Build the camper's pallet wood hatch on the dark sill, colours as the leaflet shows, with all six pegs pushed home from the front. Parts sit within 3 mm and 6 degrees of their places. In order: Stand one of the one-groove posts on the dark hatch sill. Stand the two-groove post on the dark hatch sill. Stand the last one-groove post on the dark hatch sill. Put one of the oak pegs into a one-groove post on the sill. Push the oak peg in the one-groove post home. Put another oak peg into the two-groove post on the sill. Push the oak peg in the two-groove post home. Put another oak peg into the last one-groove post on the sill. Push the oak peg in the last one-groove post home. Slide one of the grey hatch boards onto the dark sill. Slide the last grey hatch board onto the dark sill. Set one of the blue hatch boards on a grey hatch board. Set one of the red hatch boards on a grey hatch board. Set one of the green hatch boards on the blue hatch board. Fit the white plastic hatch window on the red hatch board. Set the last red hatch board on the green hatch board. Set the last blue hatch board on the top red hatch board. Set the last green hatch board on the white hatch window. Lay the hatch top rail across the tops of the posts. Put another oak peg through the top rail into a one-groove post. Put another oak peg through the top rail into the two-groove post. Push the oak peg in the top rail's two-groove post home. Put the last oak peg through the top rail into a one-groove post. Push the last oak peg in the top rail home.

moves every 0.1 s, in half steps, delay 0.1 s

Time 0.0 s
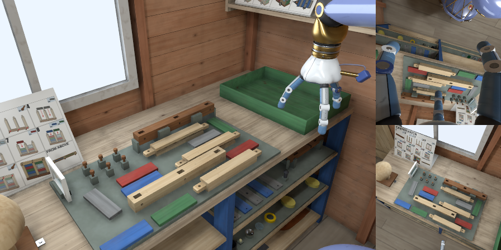C532 R575601426500600500410500456142t500418647i571541647m429541647e593533347

hold
R500494500
R500482500e500482500
R500466500e500464500
R500454500e500454500
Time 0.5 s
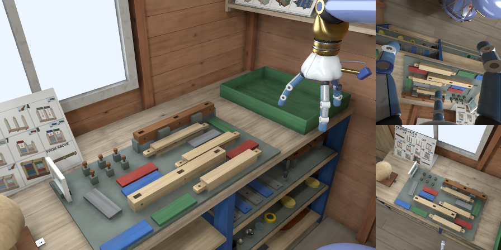C532 R575597426500600500410500456142t500418647i571541647m429541647e593529347

R500446500e500456500
R500448500e500458500
R500456500e500458500
R500460500e500458500
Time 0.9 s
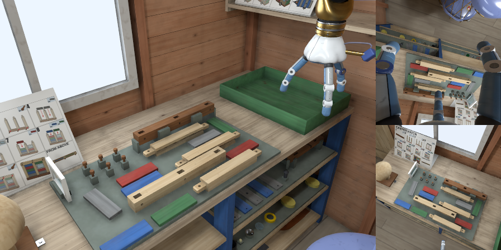C532 R575587426500600500410500456142t500418647i571541647m429541647e593520347

R500458500e500458500
R500464500e500458500
R500478500e500464500
hold
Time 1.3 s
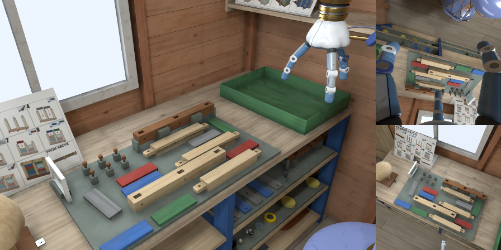C532 R574580426500600500410500456142t500418647i571541647m429541647e593512347

hold
hold
hold
hold
B501500501
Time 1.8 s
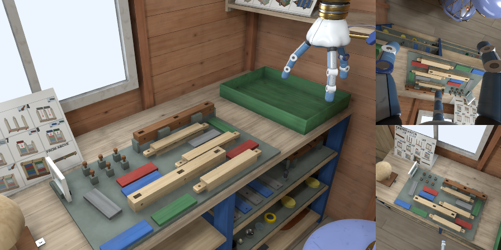C532 R574580426500600500410500456142t500418647i571541647m429541647e593511347

B505501502
B512502505
B518502507
B523503510
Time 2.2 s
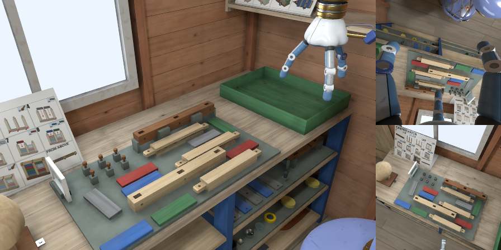C532 R572580428500600500410500455142t500418647i571541647m429541647e590511350

B529504512
B534505515
B538506517
B541507518
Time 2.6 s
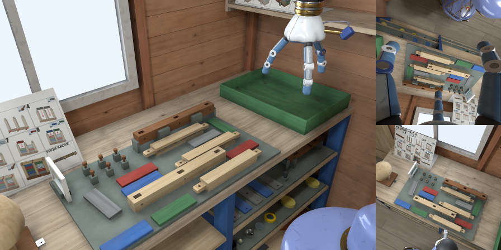C532 R560580437500600500412500452142t500418647i571541647m429541647e581511361

B545507519
B547507520
B548507520
B548507520
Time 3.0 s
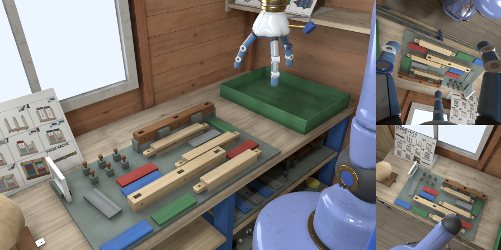C532 R543580450500600500415500447142t500418647i571541647m429541647e568511376

B548507520
B546507520
B544507519
B541507518
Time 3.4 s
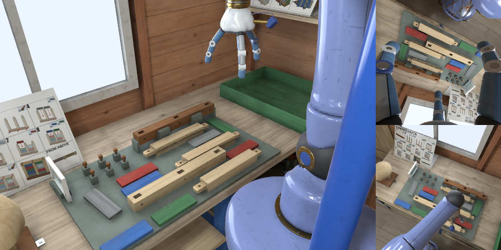C532 R522580464500600500419500442142t500418647i571541647m429541647e553511390

B538506516
B533505514
B528504512
B523503510
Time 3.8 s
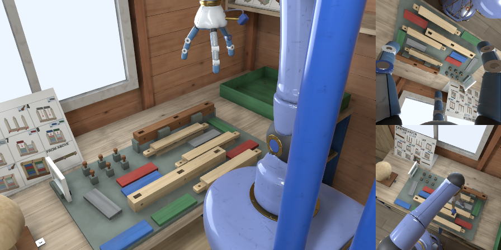C532 R509580472500600500421500439142t500418647i571541647m429541647e542511399

B517502507
B511502504
hold
hold
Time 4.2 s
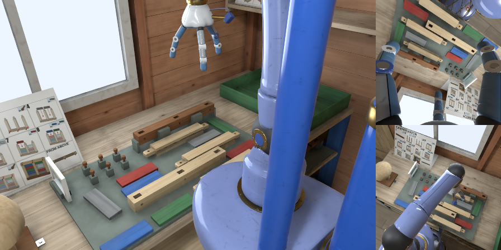C532 R502580475500600500422500437142t500418647i571541647m429541647e538511402

hold
hold
hold
hold
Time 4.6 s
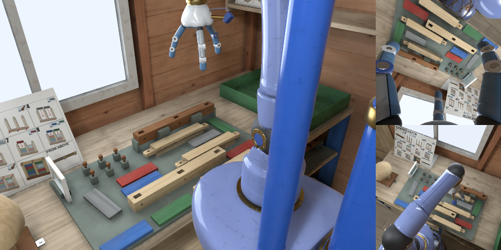C532 R502580475500600500422500437142t500418647i571541647m429541647e538511402

hold
R502514499500506500500t500505500i495497500m505497500
R505530497500512500500t500511500i491495500m509495500
R512550497500520500500t500512500i490494500m510494500
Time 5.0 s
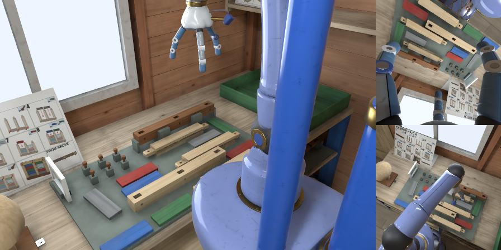C532 R503584475500600500419500442132t500426647i564537647m436537647e538511402

R514568496500526500500t500510500i491495500m509495500
R515582495498532501500t500507500i491495500m509495500
R517590494498536501500t500505500i491495500m509495500
R519592493500538500500t500505500i491495500m509495500
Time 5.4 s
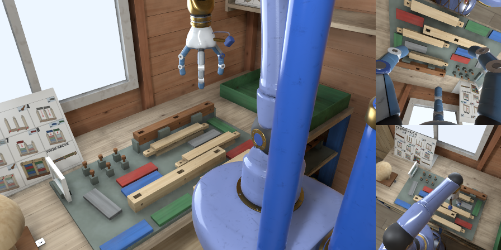C532 R506602474500600498407499463110t500435647i554531647m446531647e538511404

R519590493501538502500t500506500i491495500m509495500
R517584494501538502500t500507500i491494500m509494500
R517578494500538500500t500508500i491494500m509494500
R515572495498538501500t500508500i492495500m508495500
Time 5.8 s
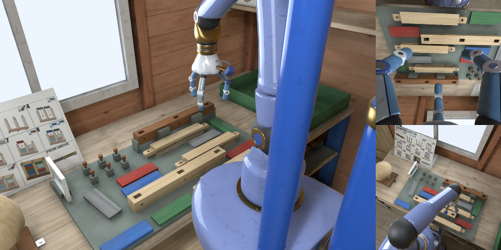C532 R510618472499600498401499487091t500442647i545525647m455525647e536512409

R514564496499538503500t500508500i496498500m504498500
R510548498500538504500t500508500i497499500m503499500
R508534498500538504500t500508500
R510526498499538503500t500503499i490494498m510494498
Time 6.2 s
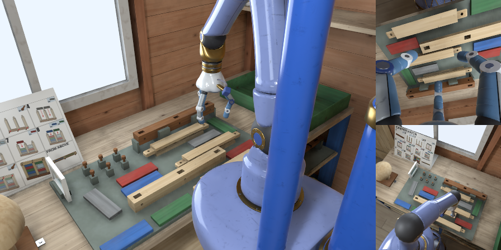C532 R512630472496600498402496519077t500453647i540523647m460523647e534514414

R512526497499538503500t500501500i499499500m501499500
R516536492499538503500t500501500
R522548490500538500500t500502500
R527562487499538498500
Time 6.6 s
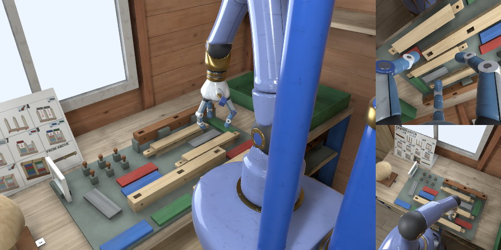C532 R515637470495600499409496542073t500454647i538522647m462522647e533515417

R531574486500538496500
R534584484500538496500
R535586481500536496500
R535580481500534496500
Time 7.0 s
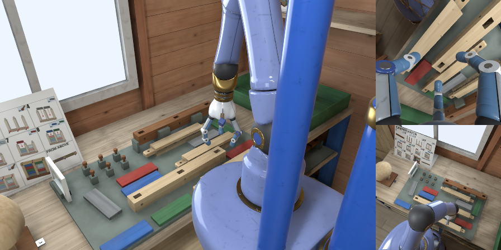C532 R522654467497600499424498565073t500455647i539522647m461522647e529520429

R530568484500528496500
R522550490500520496500
R515532493501514497500
R507516497
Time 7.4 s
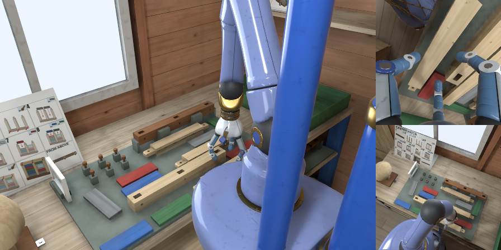C532 R527665465500600499436501577073t500455647i539522647m461522647e527525439

hold
hold
hold
hold
R497512499
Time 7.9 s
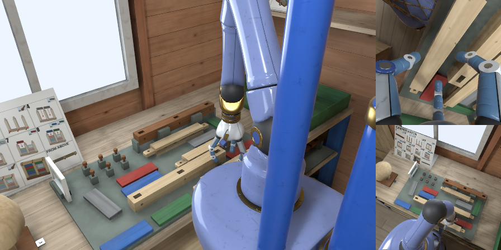C532 R527666465500600500436500577073t500455647i539522647m461522647e527526439

R494526496499502498500
R495534498
R497534499
R500532500
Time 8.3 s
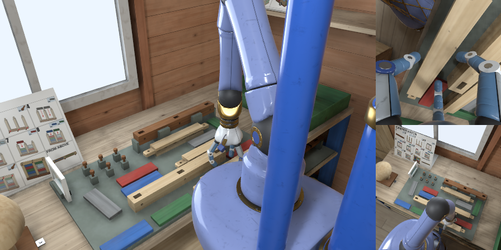C532 R527673464501600499437501578073t500455647i539522647m461522647e526530445

R502526499
R499516498
hold
hold
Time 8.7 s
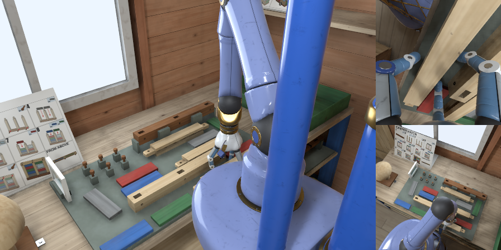C532 R527676464501600499437501578073t500455647i539522647m461522647e526533449

hold
Rt500514501i489494500m511494500
hold
Rt500514500i489494499m511494499
Rt500515498
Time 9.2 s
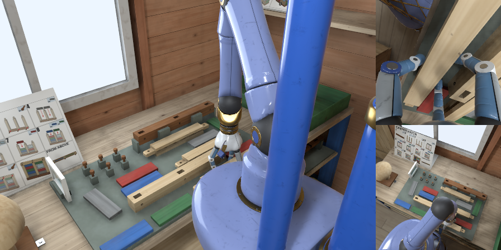C532 R527676464501600499437501578053t500466648i530517647m470518647e526533449

Rt500517497i494496499m507495499
Rt500517497i493494499m509492499
Rt500519495i492490498m508489498
Rt500521492i492486497m508485496
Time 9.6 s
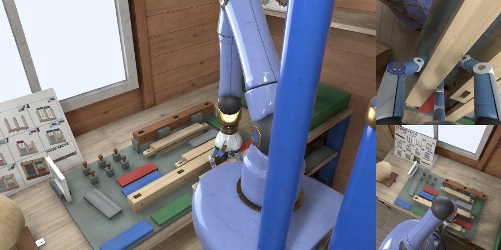C532 R527676464501600499437501578048t500471649i527520648m473520648e526533449

Rt500524490i492482495m508482495
Rt500524489i492482495
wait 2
R500484500
R499466503503500501500
